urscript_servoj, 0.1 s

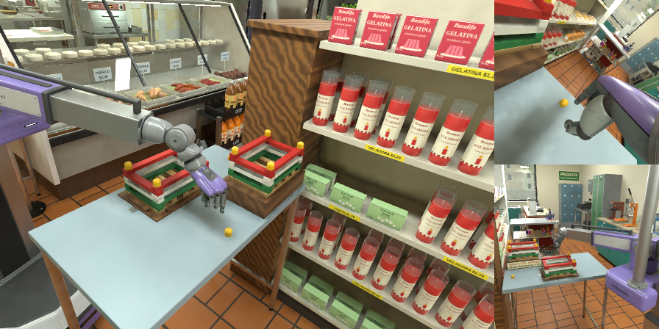R joints -10 85 246 -11 -49 19, 874 133 94, -1 0 -100, 100 -7 -1, 18, tips 15 22 123, 15 73 123, 6 36 87, -8 32 78, -18 32 70. Torso joints 705. Base. Camera 1187 -494 656, -29 81 -50, 92 39 9
servoj([-0.1741, 1.4767, 0.246, -0.1928, -0.8599, 0.3266])
rq_move(205)
set_thumb([0.015, 0.022, 0.123])
set_index([0.015, 0.073, 0.123])
set_middle([0.006, 0.036, 0.087])
set_ring([-0.008, 0.032, 0.078])
set_little([-0.018, 0.032, 0.070])
set_torso([0.705])
set_base([0.000, 0.000, 0.0000])

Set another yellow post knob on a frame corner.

servoj([-0.1578, 1.4505, 0.285, -0.1395, -0.8104, 0.2331])
rq_move(207)
set_thumb([0.014, 0.022, 0.123])
set_middle([0.006, 0.036, 0.086])
set_ring([-0.009, 0.031, 0.077])
